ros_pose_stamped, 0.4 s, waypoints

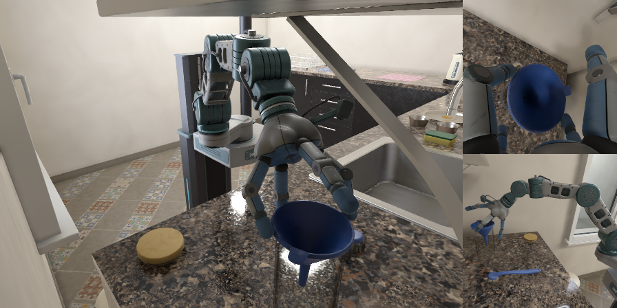R 722 -417 192, 63 -28 -72, -39 -92 1, 112, tips 0 -65 157, 102 0 154, 0 67 158, -102 0 154. Camera 927 -721 450, -71 57 -40, 63 77 -3
pose: {position: {x: 0.7224, y: -0.4168, z: 0.1916}, orientation: {x: 0.909, y: -0.185, z: 0.365, w: 0.077}}
gripper: {position: 0.1122}
thumb: {thumb_x: 0.0000, thumb_y: -0.0646, thumb_z: 0.1574}
index: {index_x: 0.1021, index_y: 0.0000, index_z: 0.1538}
middle: {middle_x: 0.0000, middle_y: 0.0667, middle_z: 0.1576}
ring: {ring_x: -0.1023, ring_y: 0.0000, ring_z: 0.1536}

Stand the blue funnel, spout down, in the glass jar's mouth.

pose: {position: {x: 0.7225, y: -0.4168, z: 0.1916}, orientation: {x: 0.909, y: -0.185, z: 0.365, w: 0.077}}
gripper: {position: 0.1363}
thumb: {thumb_x: 0.0000, thumb_y: -0.0776, thumb_z: 0.1574}
index: {index_x: 0.1221, index_y: 0.0000, index_z: 0.1400}
middle: {middle_x: 0.0000, middle_y: 0.0777, middle_z: 0.1576}
ring: {ring_x: -0.1189, ring_y: 0.0000, ring_z: 0.1429}
